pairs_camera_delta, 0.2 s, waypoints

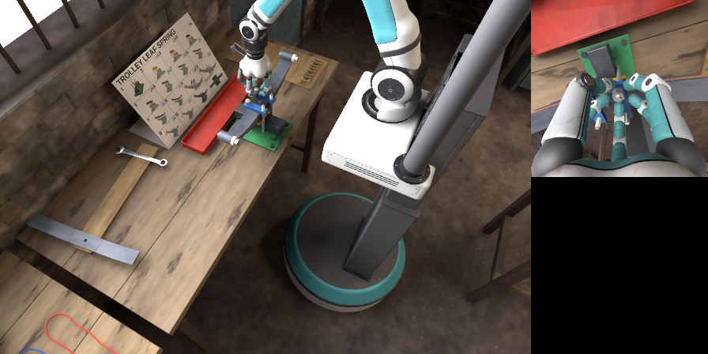R -32 -309 1263, 0 53 85, 99 11 -7, 30, tips 0 -23 146, 22 -7 146, 13 19 146, -14 19 147, -22 -7 146. Base. Camera 1923, 0 -53 -85

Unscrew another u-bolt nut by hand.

position x=+0 y=+0 z=+0 rotation rx=+0.0 ry=-0.2 rz=-0.2 grip=-1 thumb thumb_x=+0 thumb_y=+1 thumb_z=+0 index index_x=+0 index_y=+0 index_z=+0 middle middle_x=+0 middle_y=-1 middle_z=+0 ring ring_x=+2 ring_y=-2 ring_z=+0 little little_x=+1 little_y=+1 little_z=+0 | base forward=+0 left=+0 turn_left=+0.0
